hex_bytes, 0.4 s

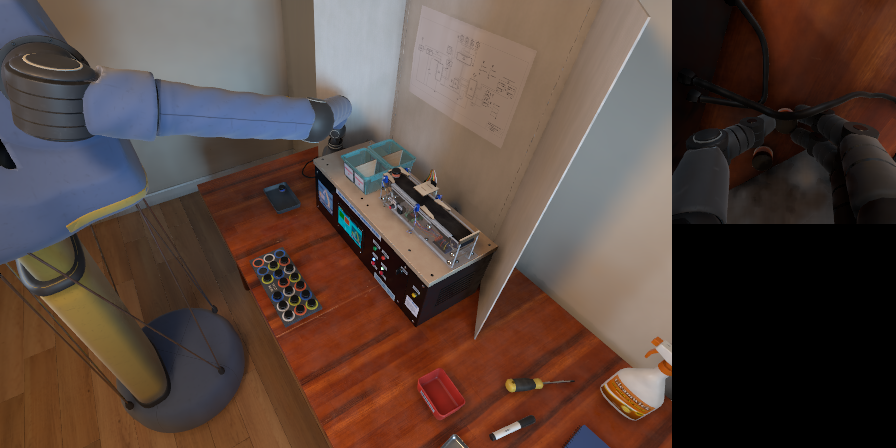R -7 1049 1331, -5 100 5, -79 -7 61, 19, tips 0 -22 177, 15 20 178, -15 20 179. Base. Camera 1077, 0 71 71, 100 -1 0

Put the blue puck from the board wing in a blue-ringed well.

8007FE7E2800800800F9280082D7ED8007E77EE8007DD7EF800800800
